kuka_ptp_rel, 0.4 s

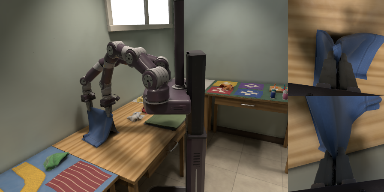R joints -2 70 8 50 0 52 32, 609 -167 952, 0 1 -100, 50 87 0, 9. L joints -35 52 13 87 0 28 5, 424 -68 951, 1 0 -100, 51 86 0, 8. Torso joints 840. Base. Camera -33 1093 1485, 16 -93 -32, -99 -15 -7

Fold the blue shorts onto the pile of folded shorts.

R: PTP_REL {A1 0.06, A2 -0.43, A3 1.04, A4 -0.65, A5 0.00, A6 0.05, A7 -0.06}
R: GRIP(5.2)
L: PTP_REL {A1 0.02, A2 0.39, A3 -0.65, A4 0.34, A5 -0.01, A6 -0.08, A7 -0.01}
L: GRIP(4.0)
SET_torso({t1 36.3})
